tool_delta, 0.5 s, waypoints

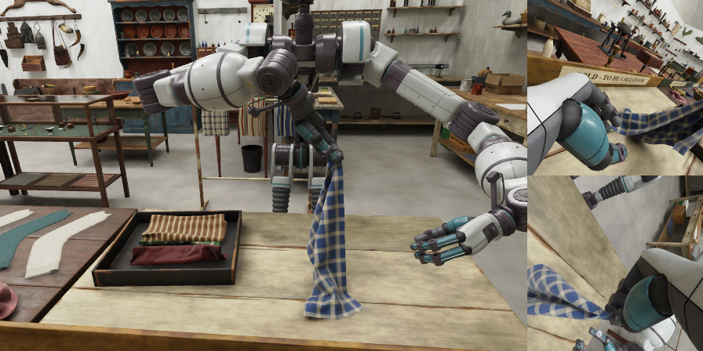R 168 282 846, 54 70 -46, 30 35 89, 0, tips 15 50 153, 30 59 154, 5 65 155. L 374 467 733, -77 48 41, 47 0 88, 29, tips 21 -33 153, 30 -83 154, 6 -83 155. Base. Camera 1402, -1 36 93, 100 2 0

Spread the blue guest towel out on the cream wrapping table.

R492513502494509477501t507513496i500494497m501495497 L498499497496500501501t500501500i500500500m500500500 B500500500
